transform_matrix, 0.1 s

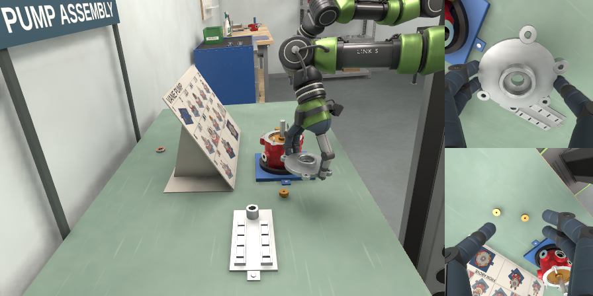R 285 -203 1037, 1 0 -100, -80 59 0, 60, tips 0 -39 145, 12 38 146, -12 38 147. L 289 237 959, 9 -5 -100, -57 82 -9, 90, tips 0 52 145, 12 -55 147, -12 -54 146. Base. Camera 328 933 1319, 20 -89 -41, -98 -18 -9
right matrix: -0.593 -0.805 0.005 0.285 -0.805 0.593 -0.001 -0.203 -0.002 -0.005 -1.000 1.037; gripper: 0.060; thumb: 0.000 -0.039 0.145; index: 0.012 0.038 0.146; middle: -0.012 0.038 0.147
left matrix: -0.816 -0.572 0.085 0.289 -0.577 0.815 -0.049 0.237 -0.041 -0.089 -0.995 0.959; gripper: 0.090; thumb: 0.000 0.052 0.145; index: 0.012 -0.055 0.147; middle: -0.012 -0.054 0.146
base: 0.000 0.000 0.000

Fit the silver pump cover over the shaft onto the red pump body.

right thumb: 0.000 -0.039 0.146; index: 0.012 0.039 0.147; middle: -0.012 0.039 0.147
left matrix: -0.952 -0.302 0.052 0.300 -0.304 0.951 -0.050 0.211 -0.034 -0.063 -0.997 0.984; gripper: 0.075; thumb: 0.000 0.019 0.141; index: 0.012 -0.025 0.145; middle: -0.012 -0.026 0.145
